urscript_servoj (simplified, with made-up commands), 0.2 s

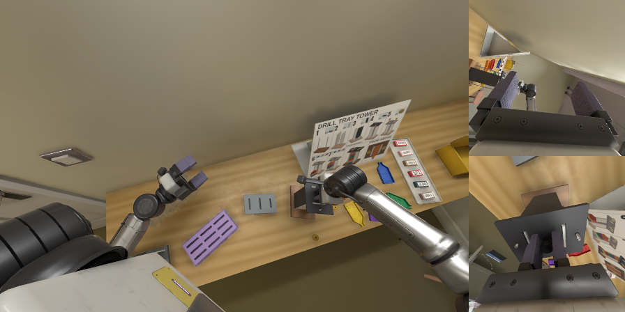R joints 73 34 -104 95 -107 69 -52, 494 -158 193, -2 -1 -100, 88 48 -2, 20. L joints -44 1 9 139 90 -20 25, 294 235 317, 96 -26 4, 3 27 96, 94. Torso joints 683. Base. Camera 208 32 867, 32 22 -92, 56 -83 0
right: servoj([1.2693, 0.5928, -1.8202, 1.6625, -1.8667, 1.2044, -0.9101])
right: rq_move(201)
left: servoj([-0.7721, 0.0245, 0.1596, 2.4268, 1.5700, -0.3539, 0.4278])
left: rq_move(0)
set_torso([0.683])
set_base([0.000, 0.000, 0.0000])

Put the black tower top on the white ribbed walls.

right: servoj([1.2715, 0.6020, -1.8197, 1.6765, -1.8747, 1.2005, -0.9048])
right: rq_move(255)
left: servoj([-0.7730, 0.0244, 0.1591, 2.4286, 1.5672, -0.3535, 0.4306])
set_base([0.000, 0.000, 0.0002])
